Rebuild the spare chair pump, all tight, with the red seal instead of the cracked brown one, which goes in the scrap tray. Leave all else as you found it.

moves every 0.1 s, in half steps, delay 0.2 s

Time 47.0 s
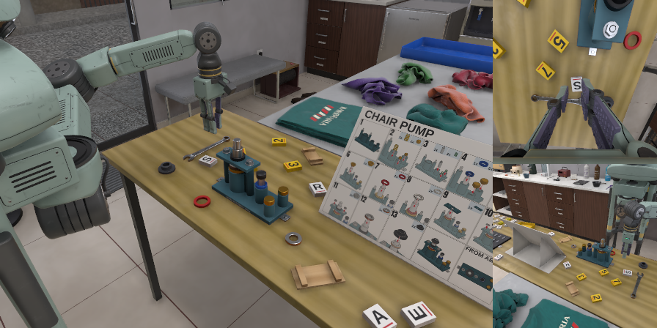C532 R473608483500600500434500425022e388567459

R511484474500538500500
R511484472498538500500
R511484472498538500500
R511484472500540500500
R509484473500538500500e505476493
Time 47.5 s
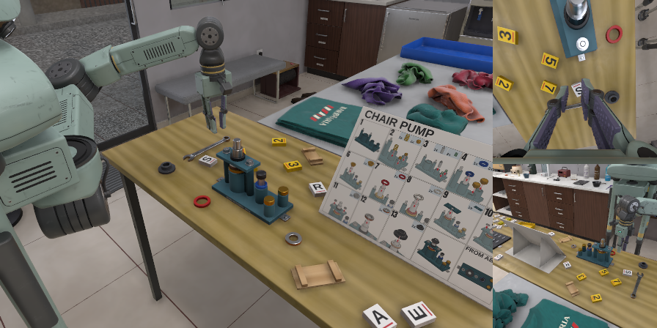C532 R476604475500600500412500452022e390568459

R511484472500538500500e504468489
R509484471500538500500
R511484472500540500500
R511484472500540500500
R511486472500538500500
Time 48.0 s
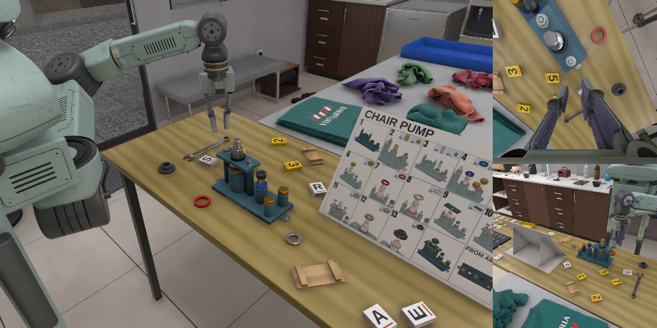C532 R479600467500600500401500486022e392564459

R511486472500538500500
R511488472500538500500
R511496474498536500500
R508508477498534500500e506494499
R505526487500522500500e493484493
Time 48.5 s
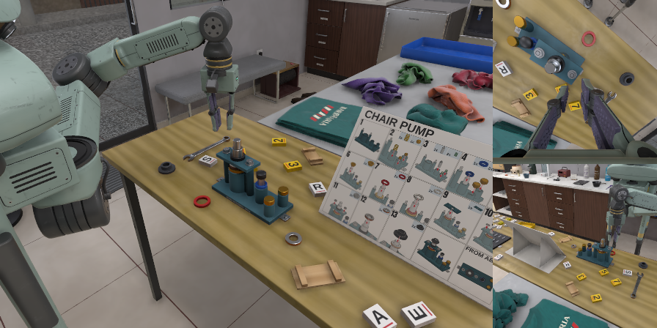C532 R482596460500600501402500522022e396565460

R501542494e489496496
R500556500e491518504
R500560502e493526507
R500546500500500500500
R500530500
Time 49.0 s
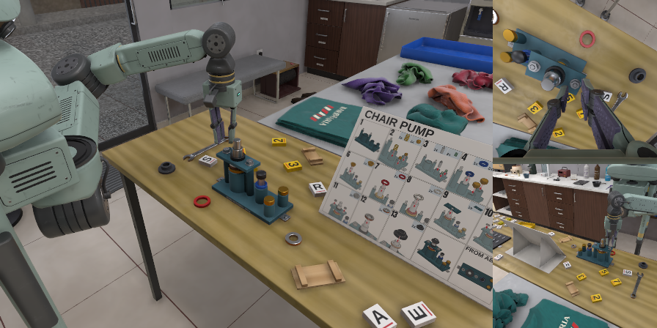C532 R483606458500600500406500534022e395565460

R500514500
hold
hold
R500500500500500500490
hold
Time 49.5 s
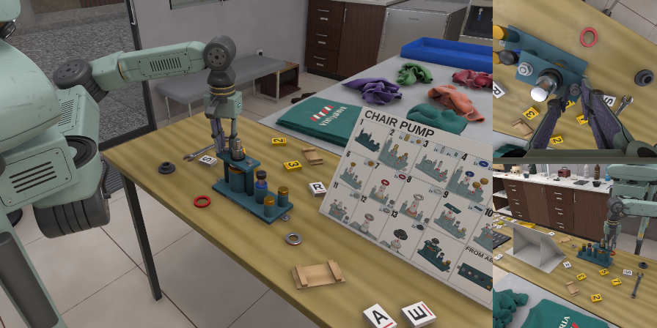C532 R483612458500600500406500534022e394569461

hold
hold
hold
hold
R500498500500462500500
R500498500500424500500
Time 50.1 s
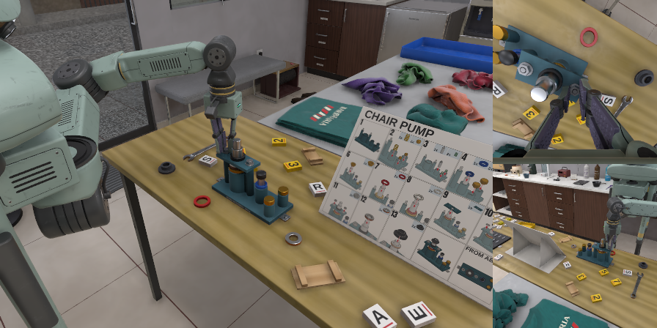C532 R483612458500600500406500534015e394569461

R500498500500406500500
R500498500500406500500
R500498500500406500500e498482491
R500498500500406500500e499490496
R500498500500404500500e501506504
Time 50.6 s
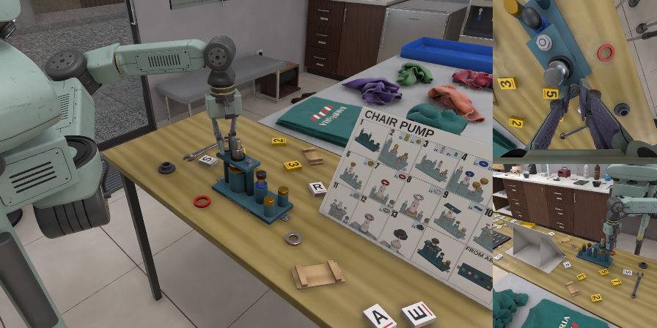C532 R483612458500600500406500467015e393562458

R500498500500420500510e501508504
R500498500500490500506
R500500500500566500500
R502502500500606500500
R500502500500612500500e510534514
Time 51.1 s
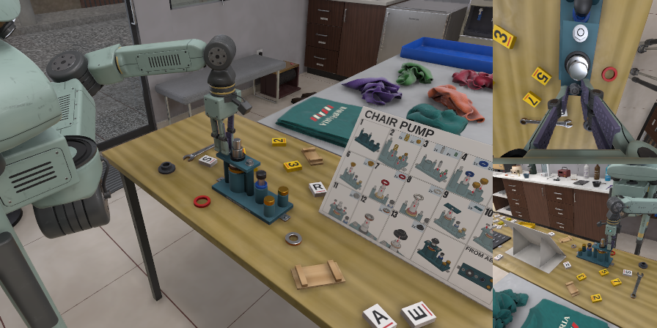C532 R483611458500600500436500423021e393563459

R500500500500612500500e501510504
R500500500500614500500
R500500500500612500500e500500500
R500500500500610500500e500500500
R498498500500610500500e499490496
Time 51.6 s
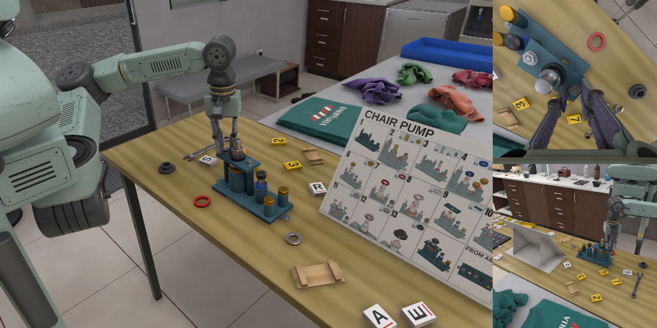C532 R483612458500600500403500523022e394571462

R500500500500612500500e504502501
R500500500500612500500
R500500500500600500491
R500502500500520500500
R500500500500438500500
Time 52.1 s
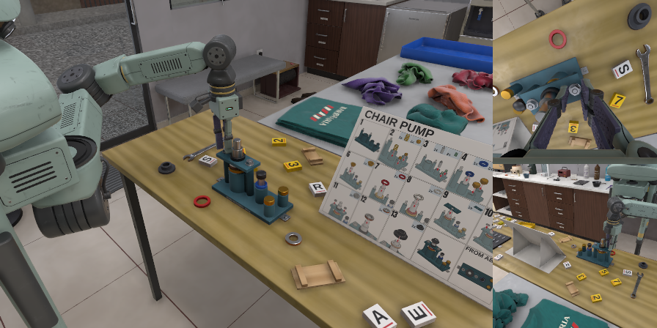C532 R483611458500600500459500591022e395572462

R500500500502396500500e489456484
R500500500500388500500
R500500500500386500500
R500500500500386502500
R500500500500390502500e496468487
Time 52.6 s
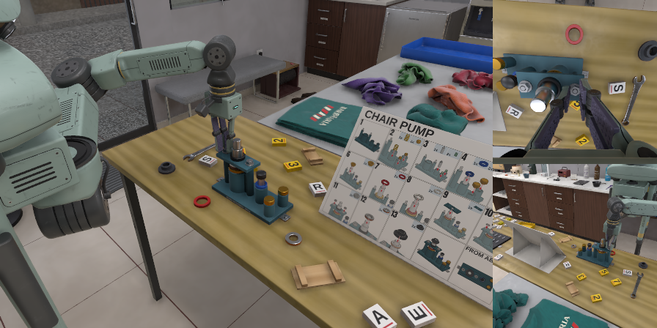C532 R483612458501600500418501557015e394567460

R500500500500388500500e498482491
R500500500500388500500e500502502
R500500500500388500500e498498500
R500500500500386500500e500504502
R500500500500404500506
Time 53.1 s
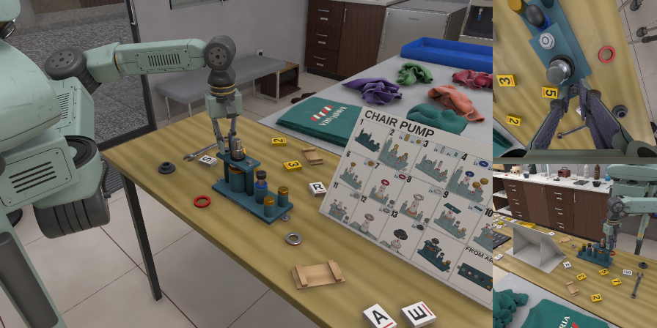C532 R483612458500600500409500459015e393561458

R500500500500480500500
R500500498500560500500
R500500498500604500500
R500500500500614500500
R500500500500612500500e506528511
